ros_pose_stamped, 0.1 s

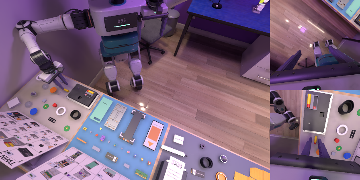R 315 -453 72, 0 1 -100, 74 -67 0, 27. L 268 143 298, 0 0 -100, 0 -100 0, 128. Base. Camera 887 -147 826, -47 16 -87, 29 96 2
right_pose: {position: {x: 0.3154, y: -0.4531, z: 0.0719}, orientation: {x: -0.915, y: -0.404, z: -0.003, w: 0.004}}
right_gripper: {position: 0.0273}
left_pose: {position: {x: 0.2683, y: 0.1432, z: 0.2984}, orientation: {x: 1.000, y: 0.000, z: -0.001, w: 0.001}}
left_gripper: {position: 0.1280}
base: {forward: 0.0000, left: 0.0000, turn_left: 0.000}

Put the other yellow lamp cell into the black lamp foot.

right_pose: {position: {x: 0.3083, y: -0.4689, z: 0.0484}, orientation: {x: -0.915, y: -0.404, z: 0.001, w: 0.001}}
left_pose: {position: {x: 0.2685, y: 0.1433, z: 0.2984}, orientation: {x: 1.000, y: 0.000, z: 0.000, w: 0.001}}
